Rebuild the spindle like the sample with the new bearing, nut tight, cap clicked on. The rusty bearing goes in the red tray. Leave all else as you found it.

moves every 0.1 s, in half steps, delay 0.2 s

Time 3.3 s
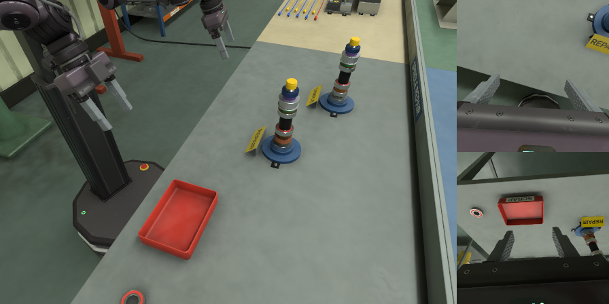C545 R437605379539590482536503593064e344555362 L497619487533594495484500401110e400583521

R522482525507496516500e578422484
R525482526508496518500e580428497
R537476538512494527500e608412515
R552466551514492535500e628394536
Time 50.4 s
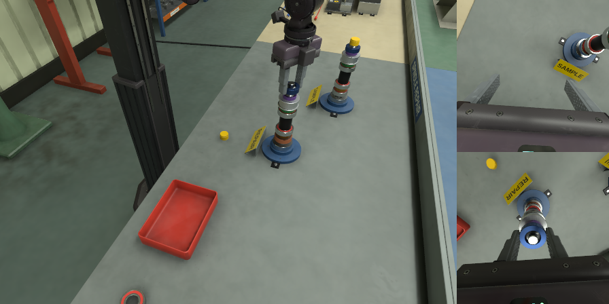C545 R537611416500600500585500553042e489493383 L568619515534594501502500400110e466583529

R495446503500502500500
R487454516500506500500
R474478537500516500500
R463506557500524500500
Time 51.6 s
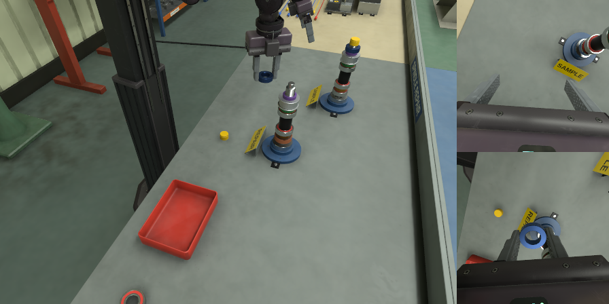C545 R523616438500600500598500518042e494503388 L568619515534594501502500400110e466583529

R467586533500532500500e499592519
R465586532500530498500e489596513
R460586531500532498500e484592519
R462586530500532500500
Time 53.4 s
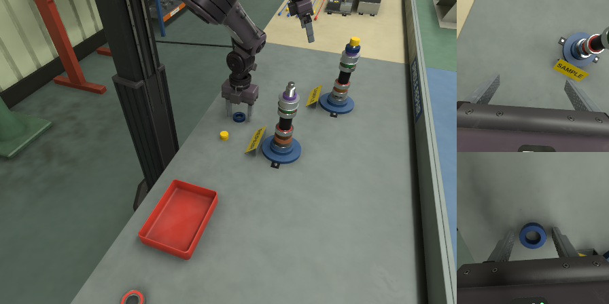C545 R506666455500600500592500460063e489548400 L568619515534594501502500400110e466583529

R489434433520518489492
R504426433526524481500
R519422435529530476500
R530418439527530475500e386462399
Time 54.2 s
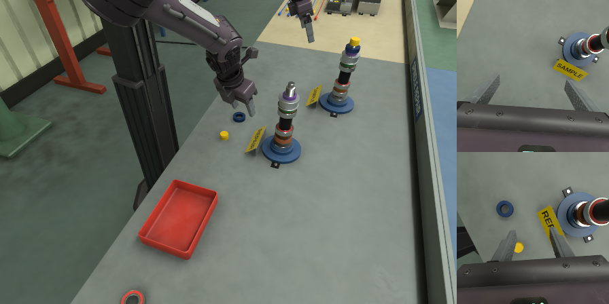C545 R509638429529592526573497432055e459529357 L568619514534594501502500400110e466583529

R540422438521524478500
R546432453519524477500
R555448472519524477500
R568470499515524478500
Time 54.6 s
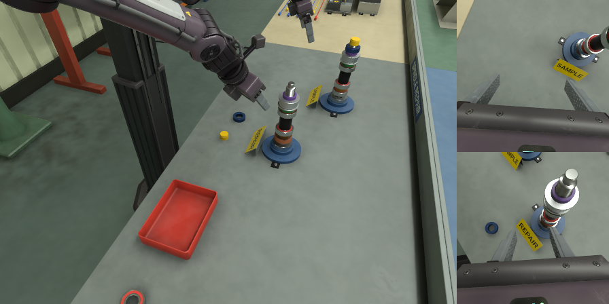C545 R517622417547582533560498420055e437522349 L568619514534594501502500400110e466583529

R575490520511522479500
R560504526507512486500e549528512
R535512518502504493460e537516509
R515508511500502498460
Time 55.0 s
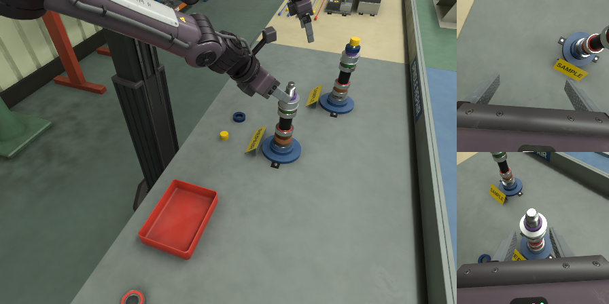C545 R533612413568566532542500409055e437525350 L568619514534594501502500400110e466583529

R501504506500500500460
R497500503500500500500
R498500500500500500460
hold
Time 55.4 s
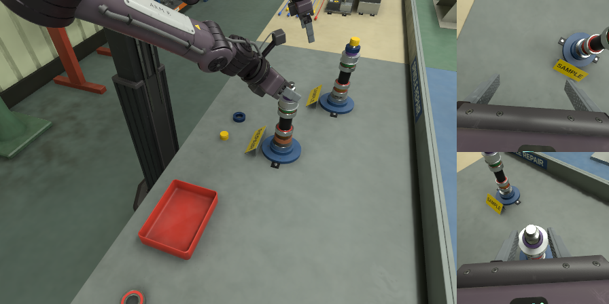C545 R538614416570564531541500409041e442527351 L568619514534594501502500400110e466583529

hold
hold
hold
R498476500
R498450500
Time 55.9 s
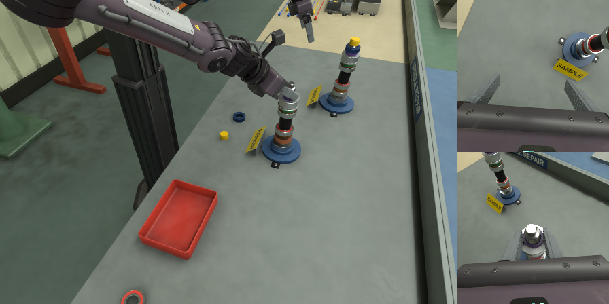C545 R538614416570564531541500409034e442527351 L568619514534594501502500400110e466583529

R498430499
R493426498
R477450483500502500500
R461484467500506500500
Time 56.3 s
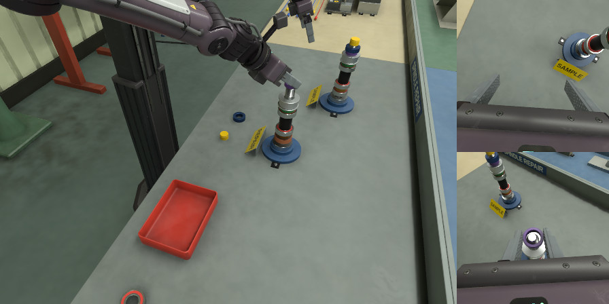C545 R538603415570564531540500409034e439523350 L568619514534594501502500400110e466583529

R447520454500508500500
R440548449500510500500
R449572455500510498500e470516504
R462590466500510500500e499526504
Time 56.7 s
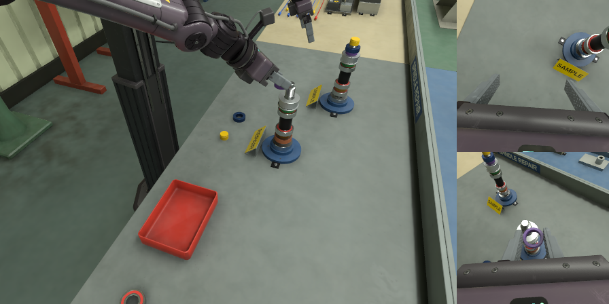C545 R529602407571565527536500407034e427520348 L568619514534594501502500400110e466583529

R475598473500510500500e518538506
R481602476500512500500e529546509
R483602475500512500500e524556514
R481600476500510500500e517560518
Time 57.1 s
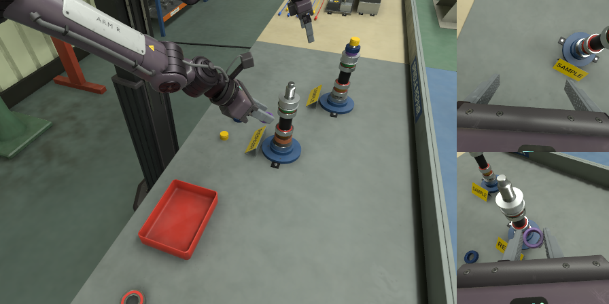C545 R521623399573564522529500404034e424525349 L568619514534594501502500400110e466583529

R480600476500510500500
R481598476500512498500
R486594477498510499500
R487586483498508500500
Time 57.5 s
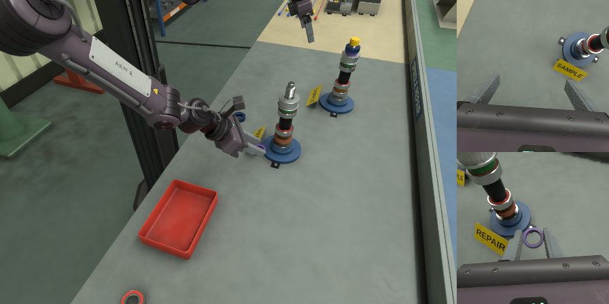C545 R517646393575564516521501402034e429538353 L568619514534594501502500400110e466583529

R491562490
R495536497500502500521
R498514500500502500500
hold
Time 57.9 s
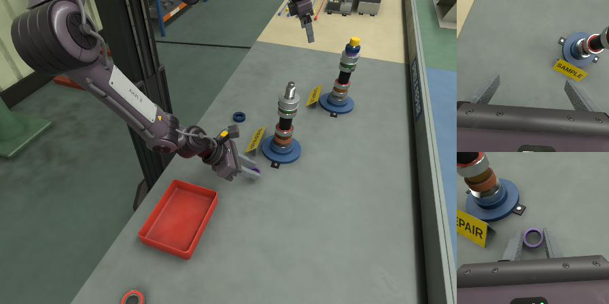C545 R515662389576564512516500401034e433551360 L568619514534594501502500400110e466583529

hold
R500498500
hold
hold
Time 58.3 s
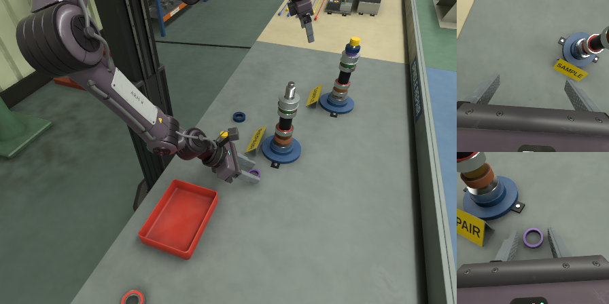C545 R515664390576564512515500401049e434552361 L568619514534594501502500400110e466583529

hold
hold
hold
R499498502
R501498504
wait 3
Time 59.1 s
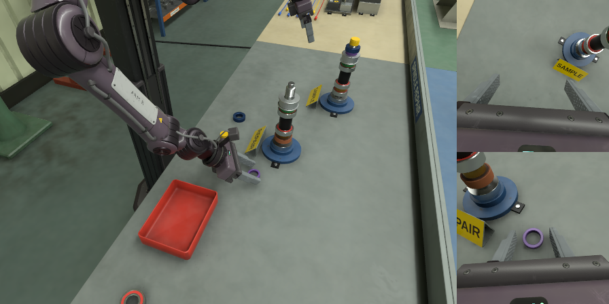C545 R515663390576564512515500401055e434552361 L568619514534594501502500400110e466583529

R499476504500498500520
R501450510500496500500
R504428524500492500500
R506412538500486500500
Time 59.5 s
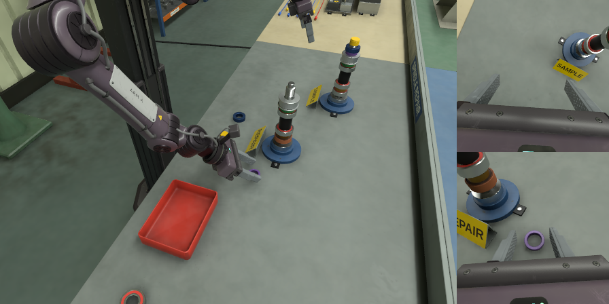C545 R516660390576564513516500401055e434551360 L568619514534594501502500400110e466583529

R509404545500486500500e487442472
R510404547500488500500e488446476
R512406548500486500500
R516408547500486500500
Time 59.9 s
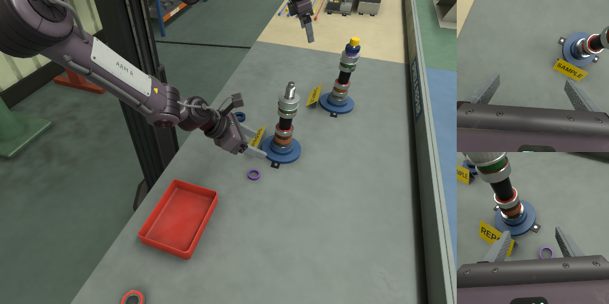C545 R517641398574564519525500403075e430539354 L568619514534594501502500400110e466583529

R535422549500486500500
R554442548500488500500
R569464544500488500500
R571484538500490500500
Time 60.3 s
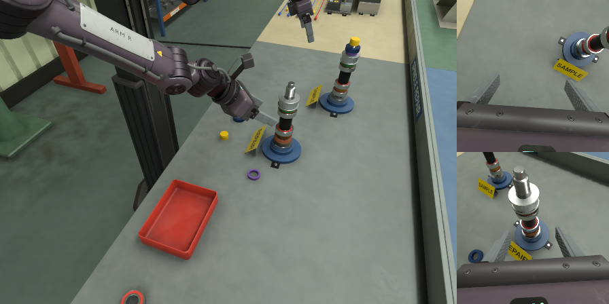C545 R524622409572564527535500406075e428531351 L568619514534594501502500400110e466583529

R554502525500494500500
R529510515500498500460e537508509
R511508510500500500460e522506507
R501502504500500498460e511502503
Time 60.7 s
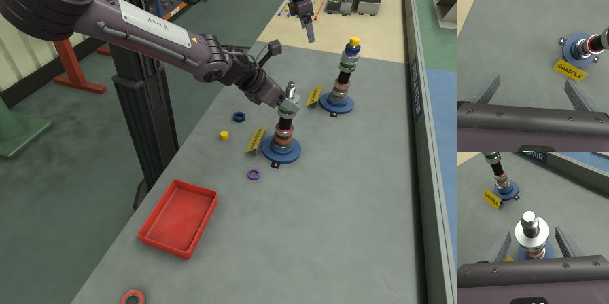C545 R537620415570565531540500408075e440532352 L568619514534594501502500400110e466583530

R498500500500500500460
R500500500500500500460
R498500500500500500490
R498500500500500500490
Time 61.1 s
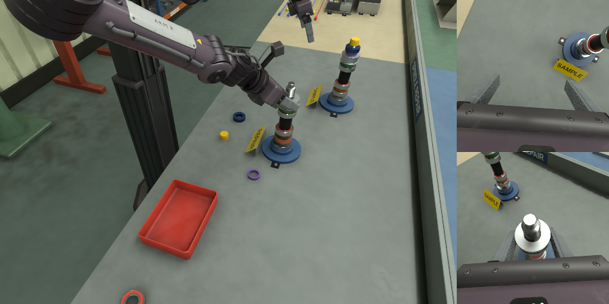C545 R538621416570565531540500409054e443532353 L568619514534594501502500400110e466583529

R499500502500500500490
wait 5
R498474500
R498448500
R499420502
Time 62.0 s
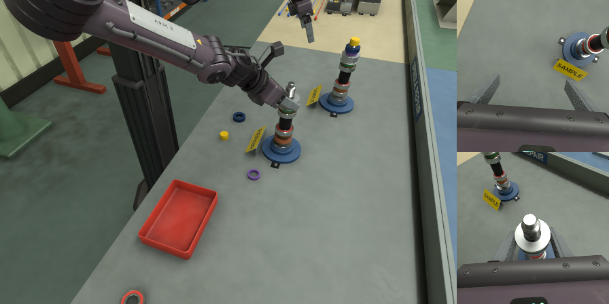C545 R538621416570564531540500408054e443533353 L568619514534594501502500400110e466583529

R496406501
R489418499
R478444493
R452474483
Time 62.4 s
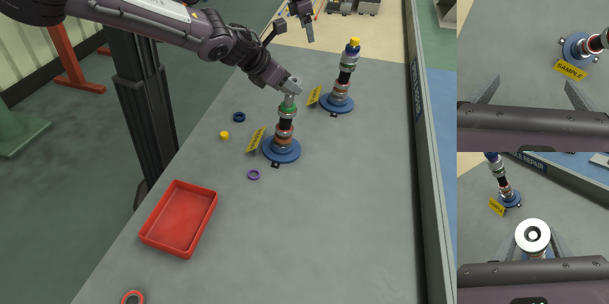C545 R538606416570564531540500408054e438525350 L568619514534594501502500400110e466583529

R426504476
R420538477
R429564481
R440584484e483518504
